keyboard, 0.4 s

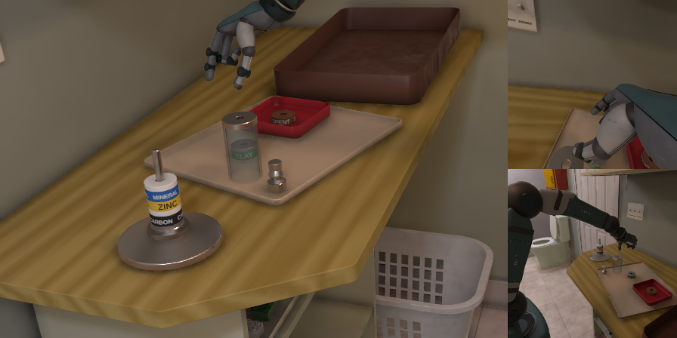R -88 393 1228, -36 88 -32, -66 0 75, 39, tips 15 10 124, 15 84 126, 7 43 74. Base. Camera 565, -4 42 91, 100 10 0

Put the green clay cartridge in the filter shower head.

> d14 f59 w37 e4
